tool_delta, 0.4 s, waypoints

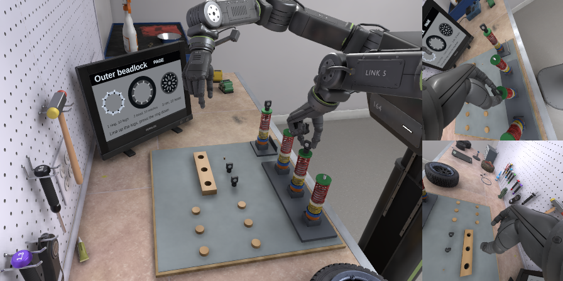R -2 349 692, 17 98 -6, -32 0 -95, 28, tips 13 11 104, 13 68 105, 5 36 62, -8 34 55, -18 33 50. L 242 410 599, 17 96 -22, 57 -28 -77, 8, tips 13 -24 104, 13 -52 105, 6 -37 54, -8 -34 49, -18 -34 44. Base. Camera 601, 2 57 82, 100 -3 0

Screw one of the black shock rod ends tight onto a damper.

R500500500500500500501t499499500i500500500m500500500l500500500 L500501501500466618492t501483494i503517494m500500499r500499499l500499499 B500500500
